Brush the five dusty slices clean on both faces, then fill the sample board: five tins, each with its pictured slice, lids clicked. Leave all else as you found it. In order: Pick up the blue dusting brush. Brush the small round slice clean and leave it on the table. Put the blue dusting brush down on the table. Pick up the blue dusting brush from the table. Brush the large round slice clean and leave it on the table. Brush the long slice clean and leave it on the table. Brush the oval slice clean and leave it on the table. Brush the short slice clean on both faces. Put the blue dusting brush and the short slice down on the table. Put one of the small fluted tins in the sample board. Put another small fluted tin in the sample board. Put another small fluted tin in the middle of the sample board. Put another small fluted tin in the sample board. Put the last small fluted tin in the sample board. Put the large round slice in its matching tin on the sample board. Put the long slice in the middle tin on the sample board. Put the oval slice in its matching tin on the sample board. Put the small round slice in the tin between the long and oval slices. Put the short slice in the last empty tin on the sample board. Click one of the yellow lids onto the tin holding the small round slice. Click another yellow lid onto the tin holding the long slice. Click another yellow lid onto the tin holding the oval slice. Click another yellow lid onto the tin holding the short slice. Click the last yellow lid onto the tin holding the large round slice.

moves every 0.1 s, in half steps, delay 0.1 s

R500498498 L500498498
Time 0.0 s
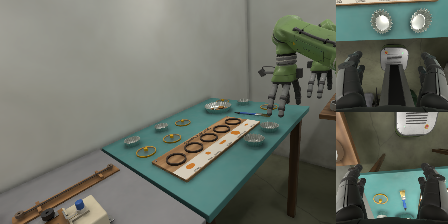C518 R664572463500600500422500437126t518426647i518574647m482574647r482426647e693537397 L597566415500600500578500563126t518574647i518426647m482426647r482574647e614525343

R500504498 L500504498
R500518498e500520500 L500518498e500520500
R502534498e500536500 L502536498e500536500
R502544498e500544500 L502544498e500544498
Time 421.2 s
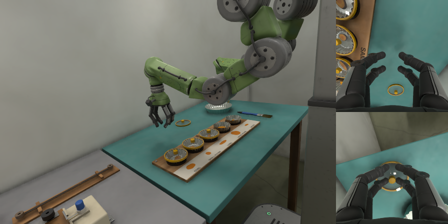C518 R591599590508600504548500412010t518488647i518514647m482515647r482484647e612532515 L484581457500600500414500552028t519522647i518478646m482478646r482522646e541539410

Rt500506497i500495497m500492496r500507496
Rt500508496i500490495m500487494r500512494
Rt500508497i500490496m500486494r500514494
R500496498m500487495r500513495
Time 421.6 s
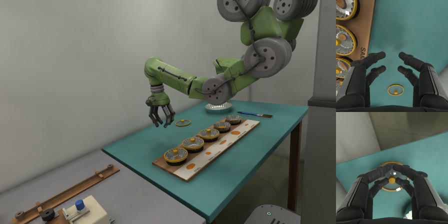C518 R591599590508600504548500412000t518493644i518508644m482514646r482485646e612532515 L484581458500600500414500552028t519522647i518478646m482478646r482522646e541539410

R500484498t500498502i500503502m500496499r500504499
R500470498t500498501i500503501
R496444496
R486428490t500496501i500503502m500496500r500505500
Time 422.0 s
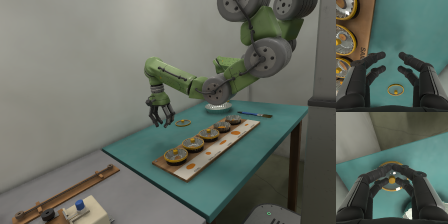C518 R591597590508600504548500412000t518493645i518508645m482514647r482485646e612532514 L484581458500600500414500552028t519522647i518478646m482478646r482522646e541539410

R456440473500498502500
R429466457498498504500m500495500r500506500
R411486445496500504500m500494499r500507499
R403490445496502504500m500493498r500508498
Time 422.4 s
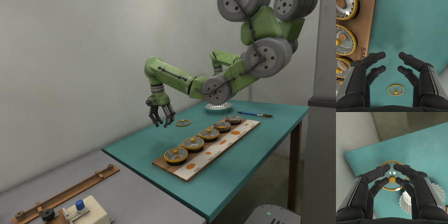C518 R582586585506600504549501413006t518489646i518511647m482515648r482485648e609530512 L484581457500600500414500552028t519522647i518478646m482478646r482522646e541539410

R401496443496500504500m500492498
R403496443498500504500m500491497r500509497
R411494441498500506500
R419494437498500506500m500490496r500510496
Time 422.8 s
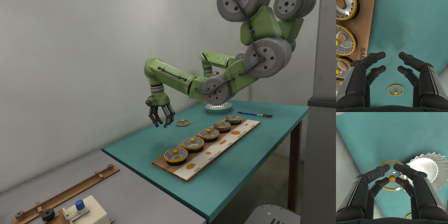C518 R562585574504600502548500413006t518489646i518511647m482515648r482486648e601530508 L483581458500600500414500552028t519522647i518478646m482478646r482522646e541539410

R437496431498500506500m500489496
R455496427498500504500m500489495r500511496
R477496420m500488495
R493496414500500500500r500512495
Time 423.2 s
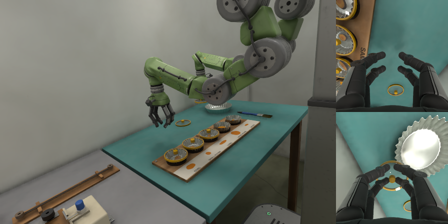C518 R547584560501600501548500412006t518489646i518511647m482514648r482486648e597532501 L483581457500600500414500552028t519522647i518478646m482478646r482522646e541539410

R513496408500500498500m500487495
R529496404500500496500m500487494r500513494
R543496399500500496500m500486494
R549498397r500514494
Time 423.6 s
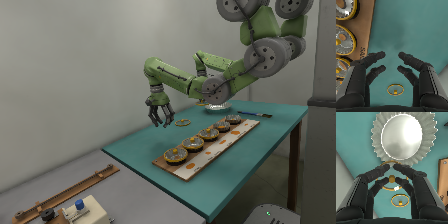C518 R549583541502600502548501412006t518489646i518511647m482514648r482486648e603537488 L483581457500600500414500552028t519522647i518478646m482478646r482522646e541539410

R551498397500500496500m500485494r500515494
R551498397
R551498397500500496500m500484493r500516493
R551498397500500494500
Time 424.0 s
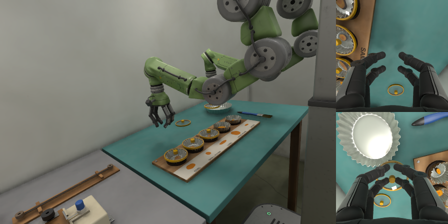C518 R559582519503600503548501412006t518489646i518511647m482514647r482486647e616541473 L484581457500600500414500552028t519522647i518478646m482478646r482522646e540539410

R551498397m500483493r500517493
R551500397500500496500
R551500397500500496500m500482493r500518493
R547504405m500482492r500518492
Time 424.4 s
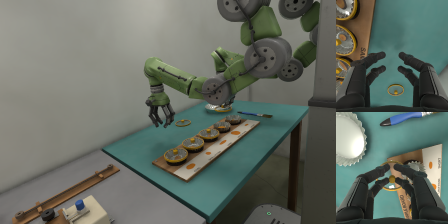C518 R569582498506600505548501412006t518489646i518511647m482514647r482486647e631541461 L483581457500600500414500552028t519522647i518478646m482478646r482522646e540539410

R531520438498500496500m500481492r500519492
R514534474
R504528494m500480492r500520492
R502514498m500480491r500520491
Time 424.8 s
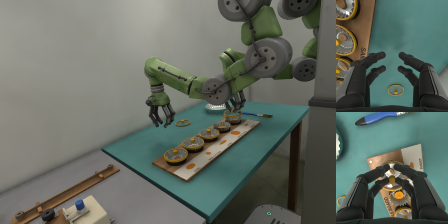C518 R576585485508600505548501412006t518489646i518511647m482514647r482486647e641543458 L484581457500600500414500552028t519522647i518478646m482478646r482522646e540539410

R502504500m500479491r500521491
hold
hold
Rm500478490r500522490
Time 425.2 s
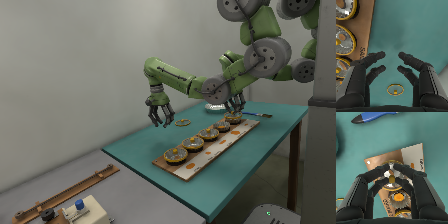C518 R576587485508600504548500412006t518489646i518511647m482514647r482486647e641544458 L483581457500600500414500552028t519522647i518478646m482478646r482522646e540539410

hold
Rm500477490r500523490
R500500500m500477489
Rm500476489r500524489
hold
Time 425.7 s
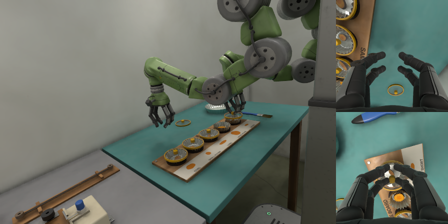C518 R576587485508600504548500412006t518489646i518511647m482514647r482486647e641544458 L483581457500600500414500552028t519522647i518478646m482478646r482522646e540539410

Rr500525489
Rm500475488r500525488
hold
R500504500m500474488r500526488
R498512498r500526487
R498516498m500473487
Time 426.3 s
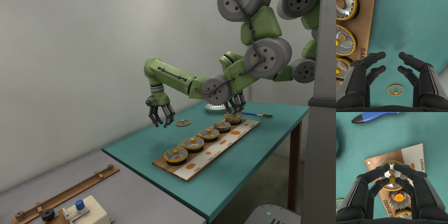C518 R575588485508600504548500412006t518489646i518511647m482514647r482487647e641544458 L483581457500600500414500552028t519522647i518478646m482478646r482522646e540539410

R500516498r500527487
R502518498
R502520498m500472486r500527486
R502528498r500528486
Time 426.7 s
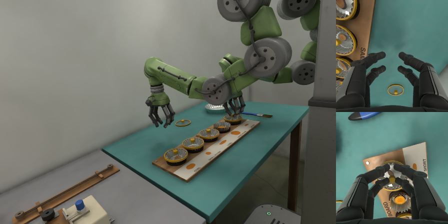C518 R575591485508600504548500412006t518489646i518511647m482514647r482487647e641546458 L484581457500600500414500552028t519522647i518478646m482478646r482522646e540539410

R502534498
R504536498m500471486
Rm500471487r500529487
R504522498m500470487r500529487
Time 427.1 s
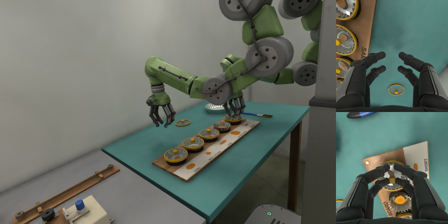C518 R575592485505600504548501412006t518489646i518511647m482514646r482487646e641547457 L484580457500600500414499552028t519522647i518478646m482478646r482522646e540539410

R504500498
R502488498m500469487r500530487
R502486498r500531486
R502488498
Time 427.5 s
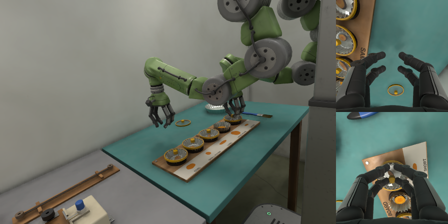C518 R575591485507600504548500412006t518489646i518511647m482513647r482486647e641546457 L483581457500600500414500552028t519522647i518478646m482478646r482522646e540540410

R504494498r500532484
Rm500469484
Rm500468483r500532483e506482498
hold
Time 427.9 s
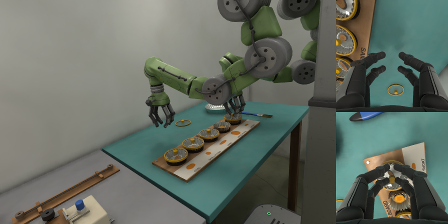C518 R575589485508600504548500412006t518489646i518511647m482513648r482487648e641545458 L484581457500600500414500552028t519522647i518478646m482478646r482522646e540539410

Rm500468482r500532482e506488498
Rr500533482
Rm500467481r500533481
hold
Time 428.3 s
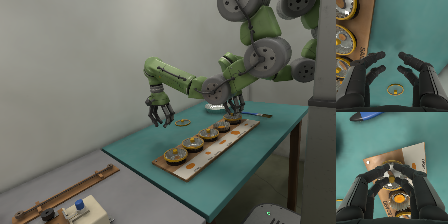C518 R575589485508600504548500412006t518489646i518511647m482513648r482487648e641544458 L483581457500600500414500552028t519522647i518478646m482478646r482522646e540539410

R502500498
R500506498m500467480r500534480
R500510498
R502508500m500467479r500534479
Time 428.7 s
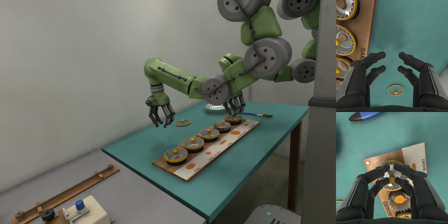C518 R575590485508600504548500412006t518489646i518511647m482513648r482487648e641544458 L484581457500600500414500552028t519522647i518478646m482478646r482522646e540539410

hold
Rm500466479r500534479
Rr500534479
Rt500496500i500503500m500469480r500531480
Rt500491501i500509500m500475483r500525483
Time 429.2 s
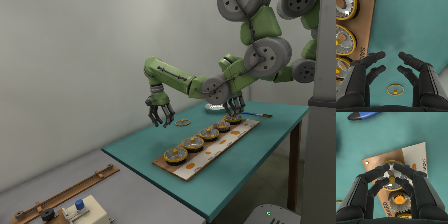C518 R575591485508600504548500412007t518489646i518511647m482514647r482487647e641545457 L484581457500600500414500552028t519522647i518478646m482478646r482522646e540539410

Rt500490500i500510500m500478484r500521484
Rm500480486r500519486
Rm500481489r500518489
Rm500483491r500517491
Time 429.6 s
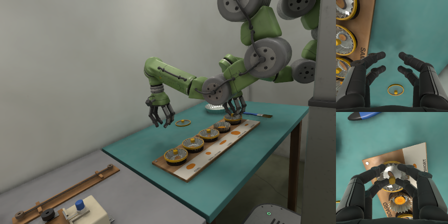C518 R575591485508600504548500412026t518479647i518520647m482514643r482486643e641545457 L483581457500600500414500552028t519522647i518478646m482478646r482522646e540539410

Ri500502500m500484492r500515492
Ri500502500m500486493r500514493
Ri500502500m500487494r500513494
Ri500501500m500488495r500511495
Rm500490496r500510497
Rt500497500i500503500m500494498r500506498
R502498498m500496499r500504499
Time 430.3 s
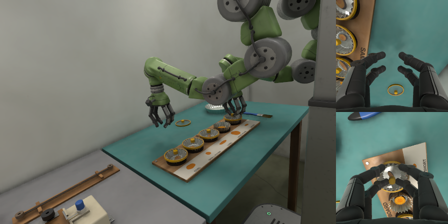C518 R575591485508600504548500412028t518478646i518522647m482514643r482486643e641545457 L483581457500600500414500552028t519522647i518478646m482478646r482522646e540539410

R502496498m500498499r500502499
Rm500500501r500500501
Rm500502501r500498501
Rm500503501r500497501
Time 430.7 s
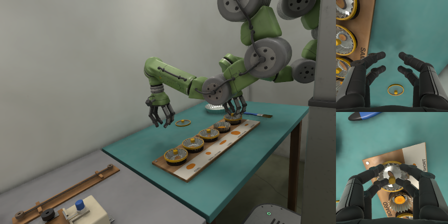C518 R575590485508600504548500412034t518475646i518525647m482515644r482484644e641544458 L483581457500600500414500552028t519522647i518478646m482478646r482522646e540539410

Rm500505501r500496501
Rm500507502r500493502
Rm500507502r500493502
R498494500
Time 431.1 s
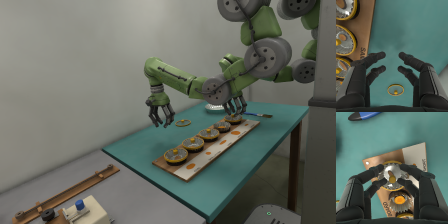C518 R575591485508600504548500412034t518475646i518525647m482521646r482479646e641544457 L483581457500600500414500552028t519522647i518478646m482478646r482522646e540539410

R490476504
R476464510
R446474523m500501500
R420492535
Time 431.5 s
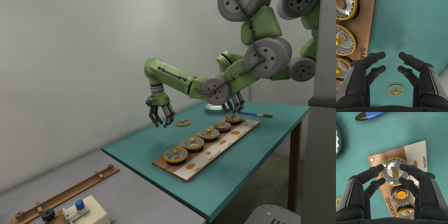C518 R571586486508600504548500412034t518475646i518525647m482524647r482476647e638542459 L484581457500600500414500552028t519522647i518478646m482478646r482522646e540539410

R405500541
R401502543
R401500543
R405500541
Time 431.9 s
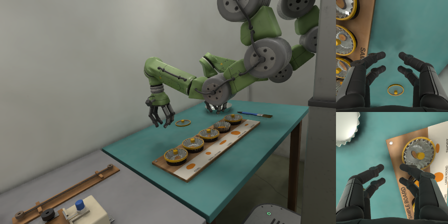C518 R552586495509600504548499412034t518475646i518525647m482525647r482476647e619542465 L483581457500600500414500552028t519522647i518478646m482478646r482522646e540539410

R405500541
R403500543
R403500543
R405502543
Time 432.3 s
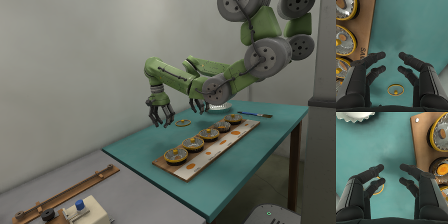C518 R531586504509600504548499412034t518475646i518525647m482525647r482476647e599539473 L484581457500600500414500552028t519522647i518478646m482478646r482522646e541539410

R409502541
R420500535
R448498521
R476498510
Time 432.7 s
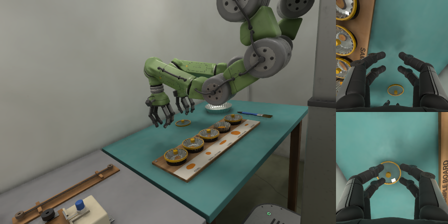C518 R513587512509599504548499412034t518475646i518525647m482525647r482475647e581532481 L483581457500600500414500552028t519522647i518478646m482478646r482522646e541539410

Re500484500
hold
hold
R502498500500500502500
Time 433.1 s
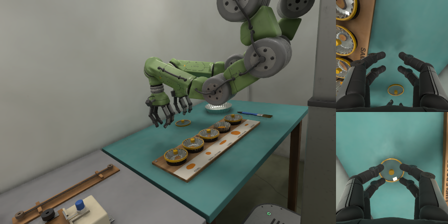C518 R512587513508600504548500412034t518475646i518525647m482525647r482475647e578530482 L484581457500600500414500552028t519522647i518478646m482478646r482522646e541539410

hold
R502506500
R502538502
R502564504500500502500
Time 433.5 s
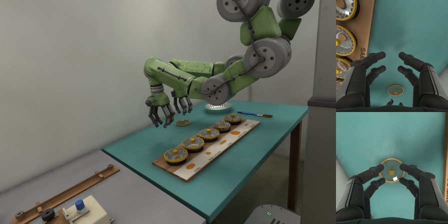C518 R512588513508600504548500412034t518475646i518525647m482525647r482475647e579531482 L483581457500600500414500552028t519522647i518478646m482478646r482522646e541539410

R504560504
R502536500
R502516500
R504508498
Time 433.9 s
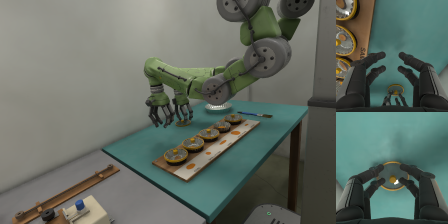C518 R511599513507600504548500412034t518475646i518525647m482525647r482475647e579534482 L483581457500600500414500552028t519522647i518478646m482478646r482522646e541539410

hold
hold
R502500500
hold
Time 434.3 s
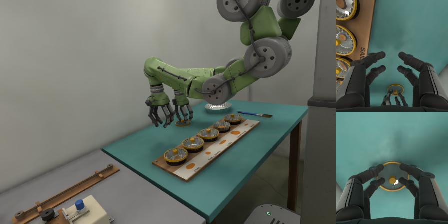C518 R512599513507600504548500412034t518475646i518525647m482525646r482475647e579534482 L483581457500600500414500552028t519522647i518478646m482478646r482522646e541539410

Rt500503500i500497500m500497500r500503500
Rt500509500i500491500m500491500r500509500
R504502498t500512500i500488500m500488500r500512500
Rt500511500i500489500m500488500r500512500
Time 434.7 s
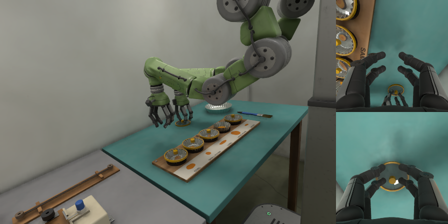C518 R511599513507600504548500412024t518481647i518520647m482521647r482479647e579534482 L483581457500600500414500552028t519522647i518478646m482478646r482522646e541539410

R502500500t500503499i500495498m500495498r500505498
Rt500504497i500492496m500492496r500509496
Rt500505496i500490495m500488494r500512494
Rt500505498
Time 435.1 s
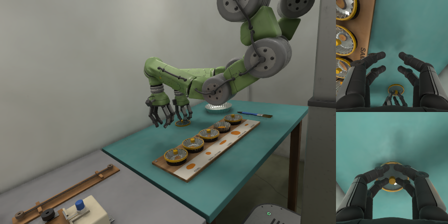C518 R511600513507600504548500412005t518489645i518510644m482515646r482485646e579534482 L483581457500600500414500552028t519522647i518478646m482478646r482522646e541539410

Ri500495498m500489496r500511496
hold
R504496498
R504488500t500495502i500507503m500498500r500502500
R502474500
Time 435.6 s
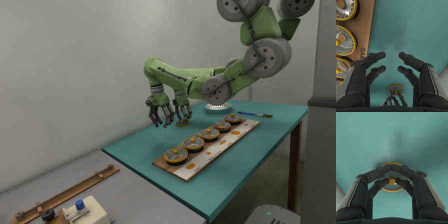C518 R512599513507600504548500412000t518492644i518505642m482515645r482486646e579534482 L483581457500600500414500552028t519522647i518478646m482478646r482522646e541539410

R504446498t500498500i500503501m500495498r500505498
R512430490t500504498i500495498m500489496r500511496
R530440468t500505498i500492497m500488495r500512495
R551462447i500494498m500489496
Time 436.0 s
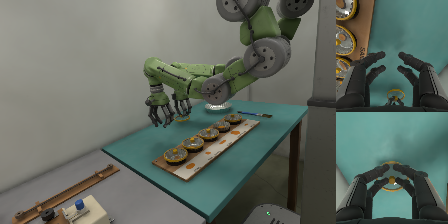C518 R512590513506600504548501412004t518489644i518509644m482515646r482486646e580533481 L483581457500600500414500552028t519522647i518478646m482478646r482522646e541539410

R567480433
R575490427
R577494423t500498501i500503501m500494498r500506498
R575496421t500501500i500499499m500490496r500511496
